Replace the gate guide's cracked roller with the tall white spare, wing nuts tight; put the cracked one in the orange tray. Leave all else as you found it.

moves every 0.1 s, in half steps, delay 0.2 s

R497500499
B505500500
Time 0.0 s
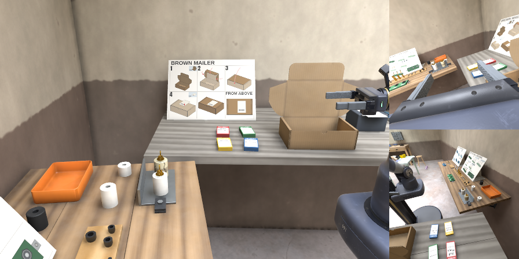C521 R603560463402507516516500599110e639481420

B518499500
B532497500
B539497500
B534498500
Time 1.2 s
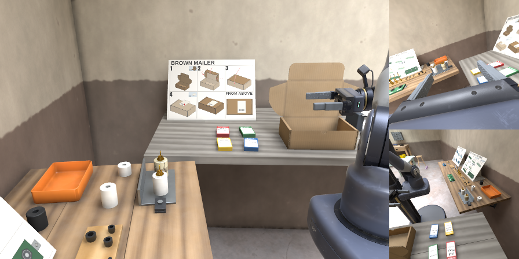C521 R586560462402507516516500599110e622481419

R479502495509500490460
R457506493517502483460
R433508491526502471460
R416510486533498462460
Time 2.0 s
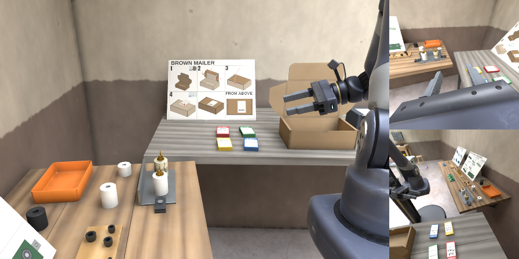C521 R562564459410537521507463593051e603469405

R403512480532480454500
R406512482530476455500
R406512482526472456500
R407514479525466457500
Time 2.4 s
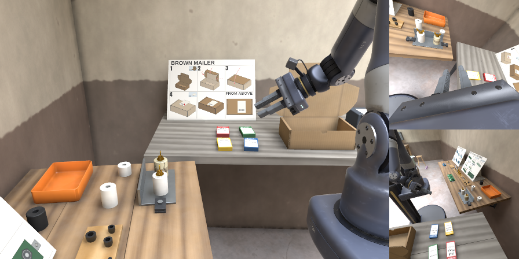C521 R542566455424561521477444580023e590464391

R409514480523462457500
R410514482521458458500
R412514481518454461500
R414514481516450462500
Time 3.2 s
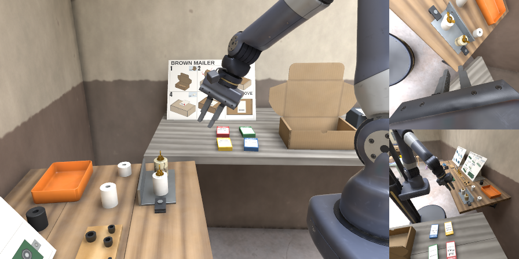C521 R501573447465594505408465516023e571467394

R421514482507440467500
R424512484508442469500
R428510484507446472500
R439508486504452477500
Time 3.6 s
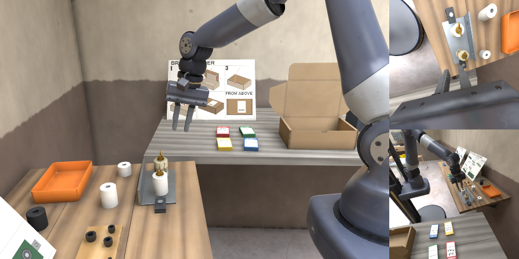C521 R484576443489599500404489472023e553475400

R459506492503466484500
R475504496500480489500
R489500498500490496500
R497500499
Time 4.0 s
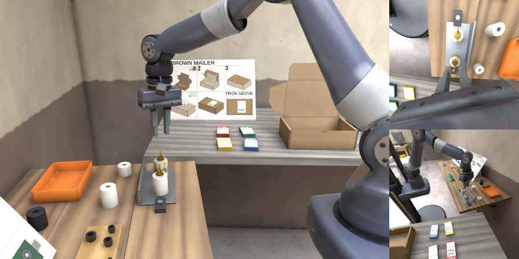C521 R475577442500600500412500452023e541483402

hold
hold
hold
hold
R502498499
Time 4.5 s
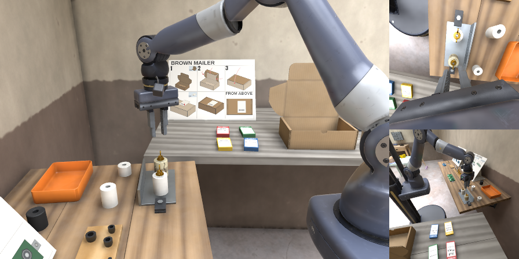C521 R475577442500600500413500451023e541483402

R502496499
hold
R503498501
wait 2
R501520504500498500500
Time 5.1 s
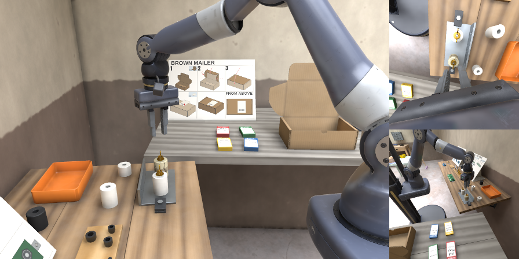C521 R475577442500600500413500451023e541483402

R501542508500496500500
R502554510
R502556510500496500500
R503550508
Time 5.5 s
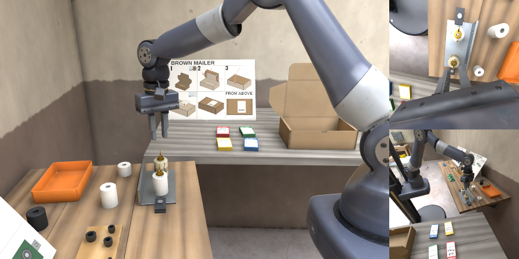C521 R475583443500600500414500450023e539486404

R501536504
R500526500
R502520499500494500500
R502512499500464500500
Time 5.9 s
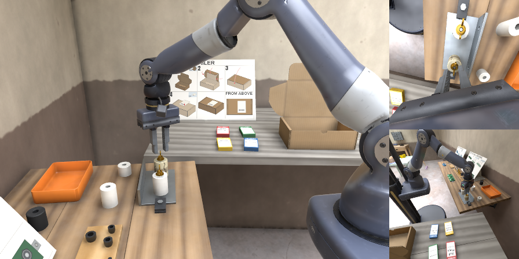C521 R475593445500600500414500448023e536490406

R502504499500432500500
R502498499501426502500
R502498499501432502500
R504498499500422500500
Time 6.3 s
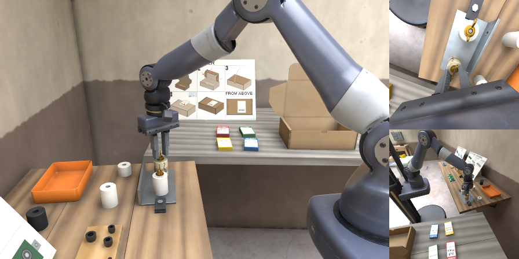C521 R475596445500600500441500420024e535490407

R504498499500410500500
R504498499500418500500
R504498499500434500527
R502498499502464499500
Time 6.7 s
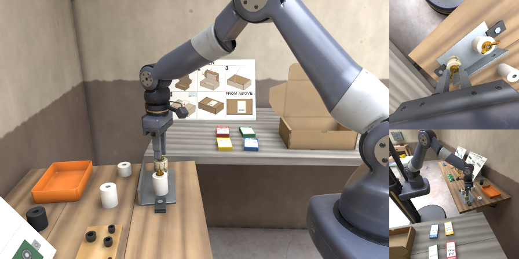C521 R475595444500600500496499400023e535490407

hold
R502498499500498500500
hold
hold
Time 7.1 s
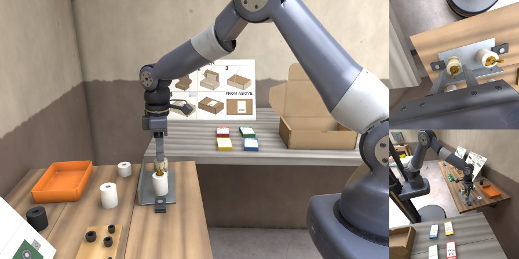C521 R475595444500600500512500401050e535490407

hold
R500498500
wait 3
R512498508500508500500
R522498520500516500500
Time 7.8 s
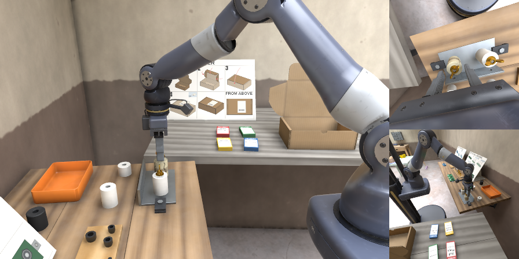C521 R475595445500600500512500401050e535490407

R532498529501518502500
R535498536500518500500
R520498542500518500500
R494498543500518500500
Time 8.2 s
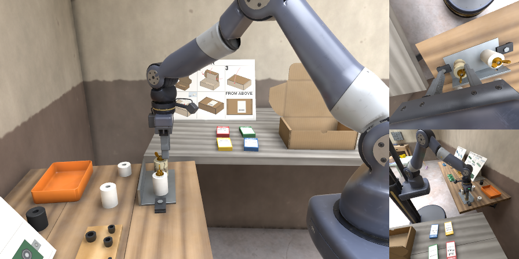C521 R481595450500600500500500400050e538489409

R468498529500518500500
R452498514502518499500
R452498492502518499500
R462498473501520502500
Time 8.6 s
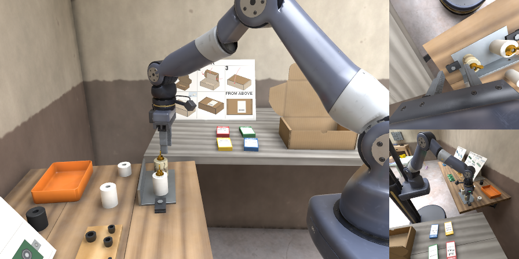C521 R474595456501600500485500401050e535495413

R487498458501520502500
R515498454500518500500
R540498459500518500500
R557498475498518501500
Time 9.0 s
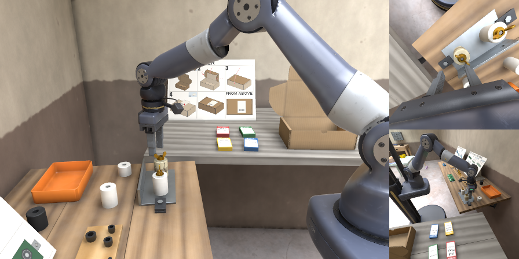C521 R472595449500600500473500404050e534493409

R560498495498518501500
R551498517500518500500
R528498535500518500500
R503500544499518498500
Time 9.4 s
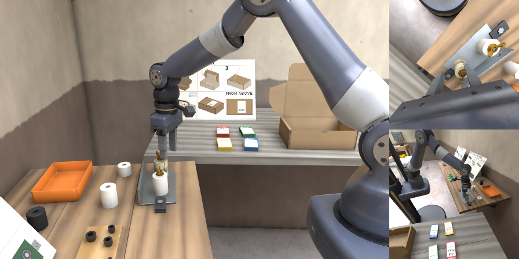C521 R483595448500600500460500409050e540487408

R477498541499518498500
R457498529500518500500
R453498505503518501500
R460500483502518499500
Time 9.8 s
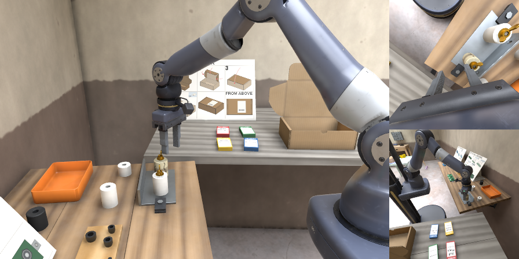C521 R478595456500600500446500416050e537492412

R479498461500518500500
R502498448499518503500
R530498448501518502500
R549498459500518500500
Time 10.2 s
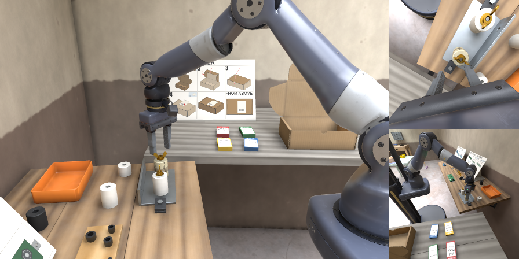C521 R475595448500600500435500424050e535492409

R556498479497518499500
R551498505498518501500
R532498529500518500500
R512498543500518500500
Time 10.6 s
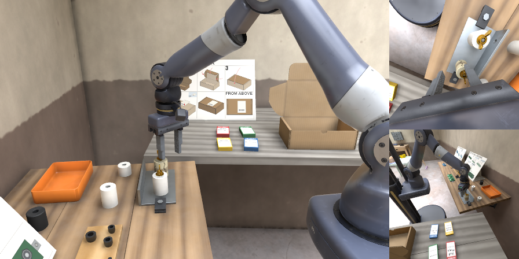C521 R485595445500600500426500432050e541485406

R487498545500518500500
R469498537500518500500
R458498518500518500500
R459500492500518500500
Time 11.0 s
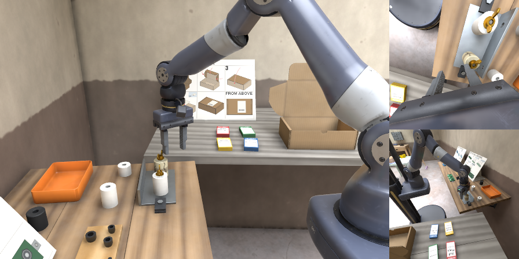C521 R482594454500600500417500445050e540489411

R472498465502518499500
R489498448502518499500
R513498442500518500500
R531498446498518501500
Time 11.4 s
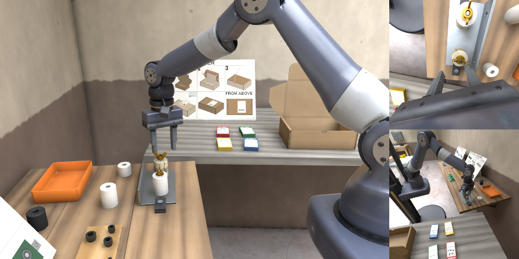C521 R477594448501600500411501455049e536490408

R547498466498518501500
R548498493500518500500
R537498520500518500500
R522498541500518500500
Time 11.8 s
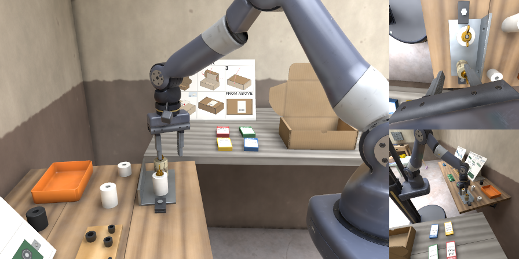C521 R486594442500600500405500469050e541484404

R499500549500518500500
R481500546500518500500
R465498526500518500500
R458498503500516500500
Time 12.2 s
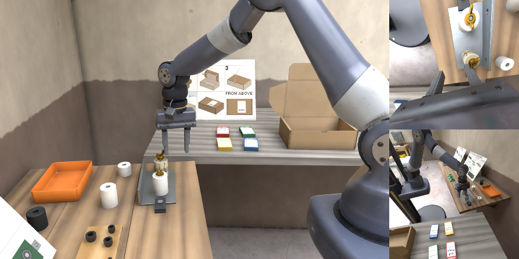C521 R484594451500600500401500483050e541487409

R466498483500510500500
R479498472
R490498478501502502500
hold
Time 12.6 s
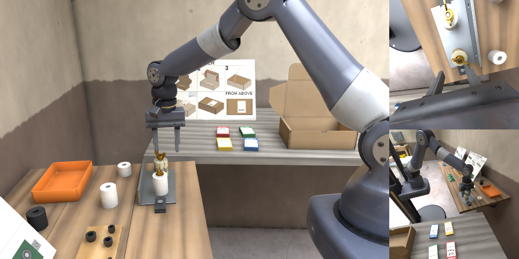C521 R478594448501600500401500489050e537490408

hold
hold
R489498500500500500500
R478500499
R485504488500502500500
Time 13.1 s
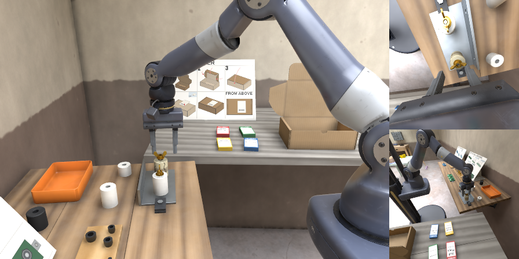C521 R477594447500600500401500490050e537490408

R498506477
R504502482
R504500492500500500460
R502500499500500500460
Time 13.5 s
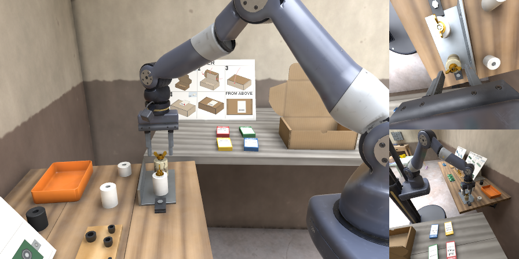C521 R475595445500600500400500491050e536490407

R500500500500500500460
R502500499500500500490
R502500499500496500490
R502500499500476500490
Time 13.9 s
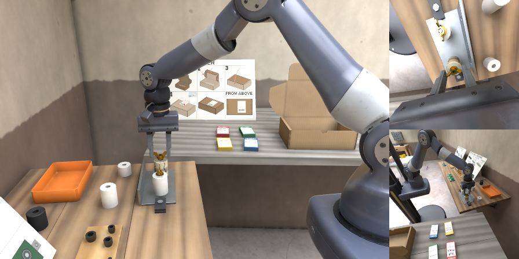C521 R475595444500600500400500491037e535490406

R502500499500452500500
R502498499500428500500
R502498499500412500500
R502498499501404502500
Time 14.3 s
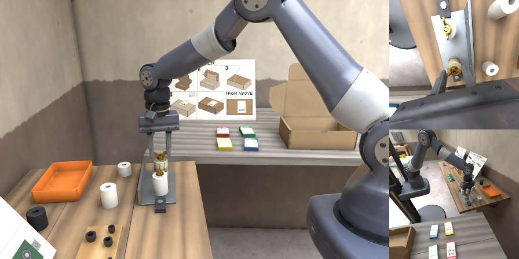C521 R475595444500600500406500466037e535490407

R502498499501402502500
R502498499500400500500
R502498499500402500500
R502498499501400502500
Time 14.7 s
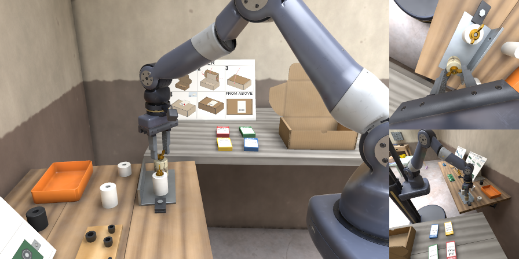C521 R475595444500600500460500409037e535490407

R502498499501400502500
R502498499501402502500
R502498499503406501500
R502498499502420499500
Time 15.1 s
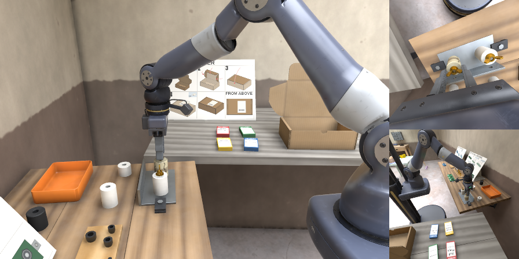C521 R475595444500600500524500403037e536490407

R502496499500438500500
R502494499500466500500
R502492499
R501494497500498500500
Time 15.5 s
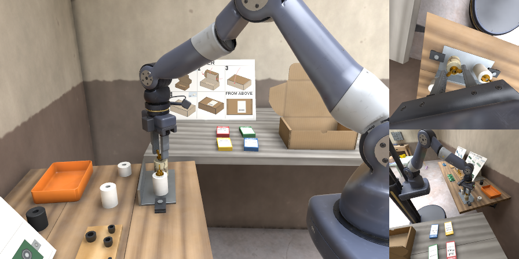C521 R475595444500600500570500428037e536490406

hold
hold
hold
R497476497500506500500
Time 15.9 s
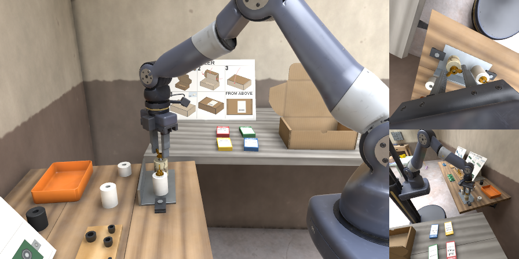C521 R475594444500600500571500430037e536490406

R488458492500516500500
R462468478500542500500
R437492463500568500500
R425506453500580500500
R425512453498582501500
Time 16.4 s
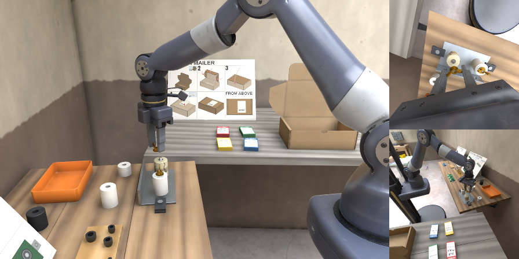C521 R467588440500600500547500412037e533491403

R439534461498570501500
R455558472500552500500
R477574485500528500500
R494576496
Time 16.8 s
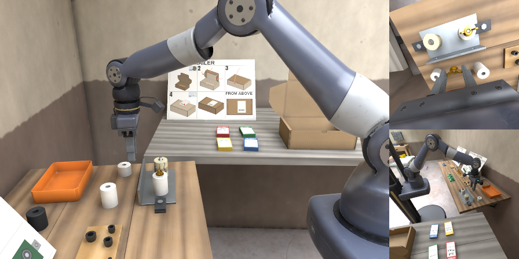C521 R454594432501600500502500400037e523500401

R501564502
R503546501
R502530499
R502522499
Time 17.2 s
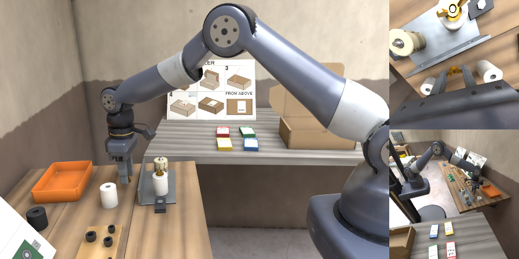C521 R452610431501600500494500400037e519507403

R502512499
hold
hold
R503502501500500500518
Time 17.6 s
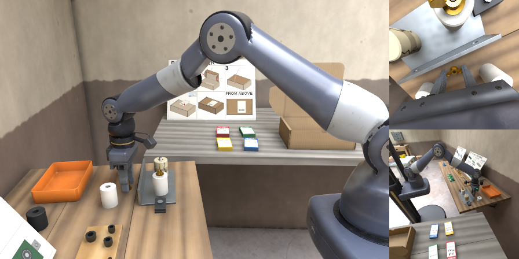C521 R452613431500600500494500400037e518509403

hold
hold
R502498499
hold
